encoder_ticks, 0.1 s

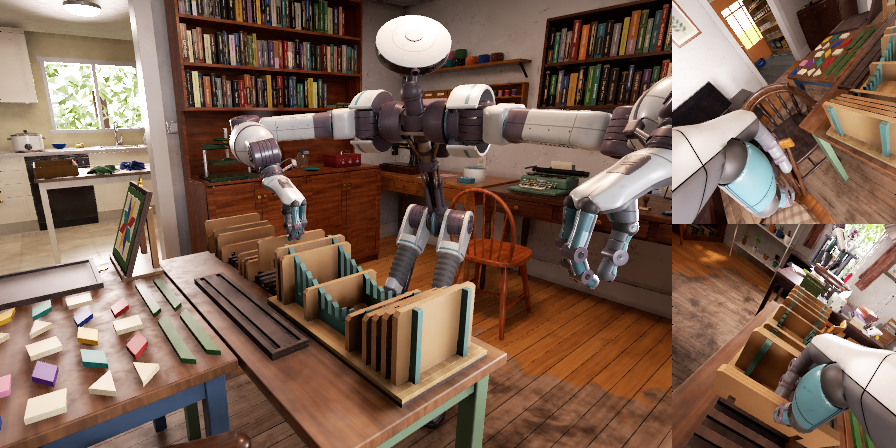R joints 113 60 -94 119 93 -48 -18, 611 -132 163, 0 -1 -100, 29 96 -1, 8, tips 20 45 154, 30 73 154, 6 73 154. L joints 108 66 -69 63 107 -73 -47, 805 616 280, 0 0 -100, -76 65 0, 17, tips 19 -40 153, 30 -78 155, 6 -78 155. Torso joints 427. Base. Camera 1430 637 487, -77 -58 -26, -59 80 -1
3328,2728,978,3401,3111,1498,1844,8,20,45,154,30,73,154,6,73,154,3280,2800,1259,2762,3271,1222,1511,17,19,-40,153,30,-78,155,6,-78,155,427,0,0,2048

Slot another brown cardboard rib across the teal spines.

3371,2723,1000,3407,3149,1462,1866,0,21,59,150,30,64,152,7,65,150,3279,2799,1259,2760,3271,1222,1510,17,19,-40,153,30,-78,155,6,-78,155,428,0,0,2048
